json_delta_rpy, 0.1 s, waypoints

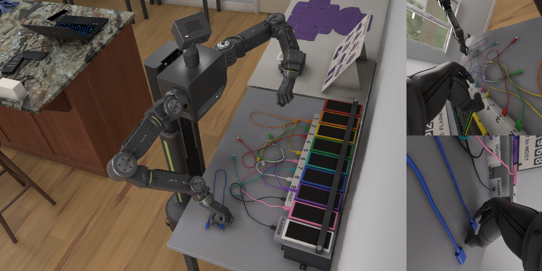R 411 -387 1, 29 -48 -83, 86 51 0, 14, tips 13 21 90, 14 59 91, 5 36 63, -9 34 55, -18 33 50. L 400 180 196, 34 -6 -94, 18 98 0, 15, tips 14 -20 91, 14 -59 92, 6 -37 62, -8 -34 56, -17 -33 50. Base. Camera 957 -1023 1370, -47 53 -71, 81 57 -11

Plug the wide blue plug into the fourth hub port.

{"right": {"position": {"x": -0.1, "y": -0.5, "z": -1.4}, "rotation": {"roll": -0.1, "pitch": 0.1, "yaw": 0.5}, "grip": 0.08, "thumb": {"thumb_x": 0.8, "thumb_y": 3.0, "thumb_z": 0.0}, "index": {"index_x": 1.2, "index_y": -6.8, "index_z": 0.4}, "middle": {"middle_x": 0.0, "middle_y": 0.0, "middle_z": -0.8}, "ring": {"ring_x": -0.1, "ring_y": 0.0, "ring_z": -0.7}, "little": {"little_x": -0.5, "little_y": 0.0, "little_z": -0.8}}, "left": {"position": {"x": 0.4, "y": 0.0, "z": -0.1}, "rotation": {"roll": -0.1, "pitch": 0.0, "yaw": 0.0}, "thumb": {"thumb_x": -0.1, "thumb_y": -0.2, "thumb_z": 0.0}, "index": {"index_x": -0.3, "index_y": -0.3, "index_z": -0.1}, "middle": {"middle_x": 0.0, "middle_y": 0.0, "middle_z": 0.1}, "ring": {"ring_x": -0.1, "ring_y": -0.1, "ring_z": -0.6}, "little": {"little_x": -0.3, "little_y": 0.0, "little_z": -0.5}}}
